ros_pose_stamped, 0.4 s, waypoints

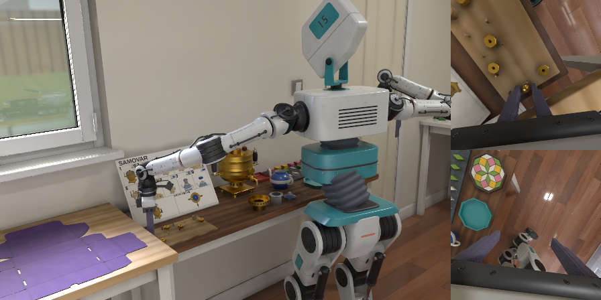R 220 -360 299, 0 0 -100, -85 -53 0, 128. L 206 731 23, 0 0 -100, -99 15 0, 28. Base. Camera -1276 957 730, 91 -33 -25, -35 -93 -4
right_pose: {position: {x: 0.2205, y: -0.3597, z: 0.2986}, orientation: {x: -0.874, y: 0.485, z: 0.000, w: 0.002}}
right_gripper: {position: 0.1280}
left_pose: {position: {x: 0.2057, y: 0.7308, z: 0.0231}, orientation: {x: -0.650, y: 0.760, z: 0.002, w: 0.001}}
left_gripper: {position: 0.0278}
base: {forward: 0.0000, left: 0.0000, turn_left: 0.000}

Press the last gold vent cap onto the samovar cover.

right_pose: {position: {x: 0.2203, y: -0.3595, z: 0.2985}, orientation: {x: -0.874, y: 0.485, z: 0.000, w: 0.002}}
left_pose: {position: {x: 0.2059, y: 0.7311, z: 0.0231}, orientation: {x: -0.650, y: 0.760, z: 0.001, w: 0.002}}
left_gripper: {position: 0.0000}
